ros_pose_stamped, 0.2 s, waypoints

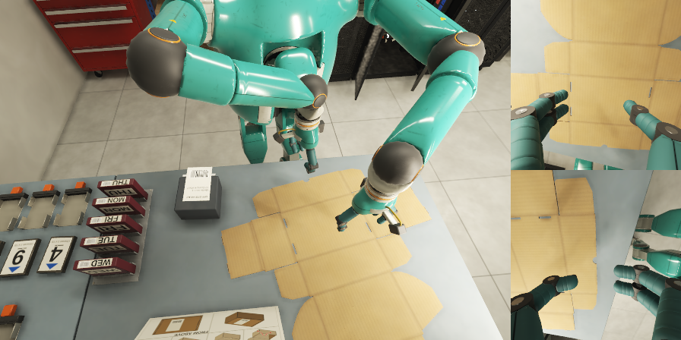R 332 -28 122, 6 4 -100, -100 -2 -6, 45, tips 0 -32 129, 12 30 131, -12 30 131. L 550 34 134, 7 4 -100, 0 -100 -4, 80, tips 0 49 145, 12 -48 147, -12 -48 147. Base. Camera 690 -252 717, -52 12 -85, 27 96 -3
right_pose: {position: {x: 0.3317, y: -0.0281, z: 0.1220}, orientation: {x: -0.714, y: 0.699, z: -0.007, w: 0.036}}
right_gripper: {position: 0.0449}
right_thumb: {thumb_x: 0.0000, thumb_y: -0.0315, thumb_z: 0.1294}
right_index: {index_x: 0.0115, index_y: 0.0305, index_z: 0.1307}
right_middle: {middle_x: -0.0115, middle_y: 0.0305, middle_z: 0.1307}
left_pose: {position: {x: 0.5500, y: 0.0336, z: 0.1345}, orientation: {x: -0.999, y: -0.001, z: -0.037, w: 0.020}}
left_gripper: {position: 0.0796}
left_thumb: {thumb_x: 0.0000, thumb_y: 0.0491, thumb_z: 0.1453}
left_index: {index_x: 0.0115, index_y: -0.0477, index_z: 0.1470}
left_middle: {middle_x: -0.0115, middle_y: -0.0477, middle_z: 0.1470}
base: {forward: 0.0000, left: 0.0000, turn_left: 0.000}

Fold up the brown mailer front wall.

right_pose: {position: {x: 0.3422, y: -0.0354, z: 0.1260}, orientation: {x: -0.711, y: 0.701, z: -0.038, w: 0.042}}
right_gripper: {position: 0.0454}
right_thumb: {thumb_x: 0.0000, thumb_y: -0.0321, thumb_z: 0.1292}
right_index: {index_x: 0.0115, index_y: 0.0306, index_z: 0.1302}
right_middle: {middle_x: -0.0115, middle_y: 0.0306, middle_z: 0.1302}
left_pose: {position: {x: 0.5499, y: 0.0336, z: 0.1344}, orientation: {x: -0.999, y: -0.001, z: -0.037, w: 0.020}}
left_gripper: {position: 0.0798}
left_thumb: {thumb_x: 0.0000, thumb_y: 0.0492, thumb_z: 0.1461}
left_index: {index_x: 0.0115, index_y: -0.0481, index_z: 0.1469}
left_middle: {middle_x: -0.0115, middle_y: -0.0481, middle_z: 0.1469}
